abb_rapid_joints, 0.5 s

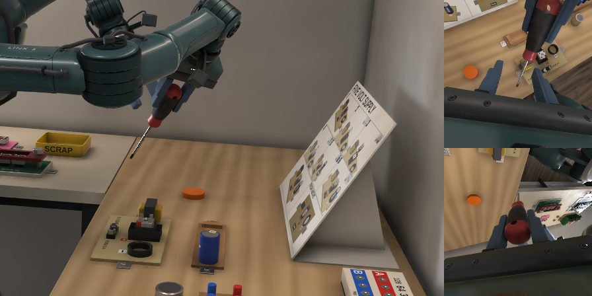R joints 91 16 -78 76 -58 90 -44, 434 37 1062, -39 42 -82, -90 -36 24, 32. L joints 128 56 -119 138 -100 45 -138, 396 105 1049, 46 -46 -76, -71 -70 0, 50. Torso joints 381. Base. Camera 425 -1329 1346, 8 96 -26, 99 -7 7
T_ROB_R: MoveAbsJ [91.4,16.0,-78.0,76.4,-58.4,90.4,-43.6], vmax, fine, tool0;
T_ROB_R: g_MoveTo 32.1;
T_ROB_L: MoveAbsJ [128.4,56.5,-119.3,137.5,-99.5,44.6,-138.0], vmax, fine, tool0;
T_ROB_L: g_MoveTo 49.9;
Set_torso [381.4];
Set_base [0.0,0.0,0.0];

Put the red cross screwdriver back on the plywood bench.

T_ROB_R: MoveAbsJ [83.6,12.3,-72.0,69.1,-57.1,91.2,-73.5], vmax, fine, tool0;
T_ROB_R: g_MoveTo 20.0;
T_ROB_L: MoveAbsJ [123.7,52.4,-119.7,135.2,-106.1,42.6,-133.5], vmax, fine, tool0;
T_ROB_L: g_MoveTo 40.7;
Set_base [-0.1,-0.1,0.0];
